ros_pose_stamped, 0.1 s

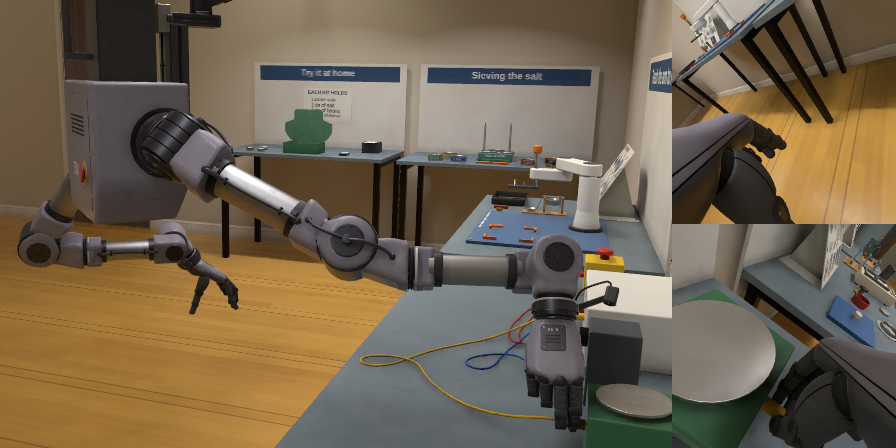R 420 -771 833, 15 4 -99, -69 -71 -14, 7, tips 13 35 124, 22 60 125, 5 55 125, -12 43 56, -28 40 51. L 295 337 688, 0 0 -100, -100 1 0, 96, tips 15 12 123, 26 -105 124, 5 -106 125, -16 -106 122, -40 -102 103. Base. Camera -339 -1426 1301, 49 85 -20, 87 -49 2
right_pose: {position: {x: 0.4203, y: -0.7714, z: 0.8331}, orientation: {x: -0.923, y: 0.377, z: -0.063, w: 0.048}}
right_gripper: {position: 0.0073}
right_thumb: {thumb_x: 0.0135, thumb_y: 0.0352, thumb_z: 0.1239}
right_index: {index_x: 0.0216, index_y: 0.0597, index_z: 0.1253}
right_middle: {middle_x: 0.0050, middle_y: 0.0552, middle_z: 0.1252}
right_ring: {ring_x: -0.0117, ring_y: 0.0425, ring_z: 0.0562}
right_little: {little_x: -0.0276, little_y: 0.0395, little_z: 0.0508}
left_pose: {position: {x: 0.2948, y: 0.3368, z: 0.6883}, orientation: {x: 0.704, y: -0.710, z: -0.001, w: 0.000}}
left_gripper: {position: 0.0960}
left_thumb: {thumb_x: 0.0150, thumb_y: 0.0120, thumb_z: 0.1231}
left_index: {index_x: 0.0259, index_y: -0.1055, index_z: 0.1244}
left_middle: {middle_x: 0.0050, middle_y: -0.1062, middle_z: 0.1253}
left_ring: {ring_x: -0.0161, ring_y: -0.1063, ring_z: 0.1217}
left_little: {little_x: -0.0397, little_y: -0.1020, little_z: 0.1032}
base: {forward: 0.0000, left: 0.0000, turn_left: 0.000}

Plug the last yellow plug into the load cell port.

right_pose: {position: {x: 0.4208, y: -0.7719, z: 0.8330}, orientation: {x: -0.923, y: 0.376, z: -0.063, w: 0.048}}
right_gripper: {position: 0.0000}
right_thumb: {thumb_x: 0.0160, thumb_y: 0.0396, thumb_z: 0.1215}
right_index: {index_x: 0.0216, index_y: 0.0592, index_z: 0.1238}
right_middle: {middle_x: 0.0050, middle_y: 0.0572, middle_z: 0.1232}
right_ring: {ring_x: -0.0117, ring_y: 0.0415, ring_z: 0.0602}
right_little: {little_x: -0.0271, little_y: 0.0376, little_z: 0.0548}
left_pose: {position: {x: 0.2982, y: 0.3340, z: 0.6884}, orientation: {x: 0.704, y: -0.710, z: 0.000, w: 0.000}}
base: {forward: 0.0002, left: 0.0001, turn_left: 0.000}
